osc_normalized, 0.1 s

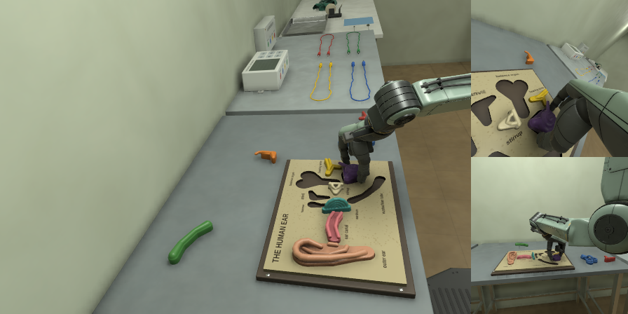R 460 33 42, 0 -3 -100, 39 -92 3, 35, tips 20 20 149, 20 93 150, 8 54 76, -14 51 68. Camera 548 853 583, 22 -84 -50, -97 -17 -14

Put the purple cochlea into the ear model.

[0.000, 0.000, 0.000, 0.000, 0.000, 0.000, 0.66, 0.000, 0.000, 0.000, 0.000, 0.000, 0.000, 0.000, 0.000, 0.000, 0.000, 0.000, 0.000]
